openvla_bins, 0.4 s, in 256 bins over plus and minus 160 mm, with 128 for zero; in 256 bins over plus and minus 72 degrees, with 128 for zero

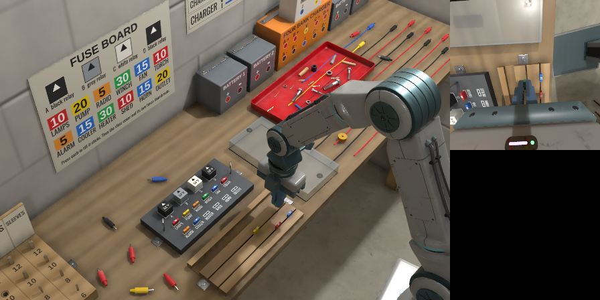R 132 126 1405, -2 69 72, 75 49 -44, 4. Base. Camera 1150, 1 -69 -72

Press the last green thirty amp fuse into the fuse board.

65 130 120 128 128 128 0 128 128 128
